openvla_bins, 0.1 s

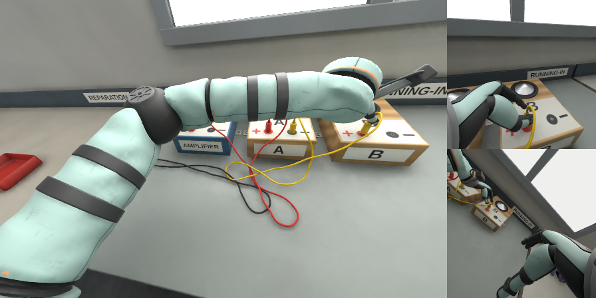R 434 9 61, 11 72 68, 32 -68 66, 81, tips 13 -10 103, 18 89 104, 3 90 105. L 325 -70 375, 78 49 39, -8 69 -72, 8, tips 16 -25 104, 13 -54 106, 5 -37 56. Base. Head 20 25. Camera 359, -12 -72 -69

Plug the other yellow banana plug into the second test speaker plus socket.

128 128 128 128 128 128 255 128 128 128 128 128 128 128 128 128 128 128 128 128 128 128 18 127 128 129 128 128 128 128 128 131 128 128 128 128 128
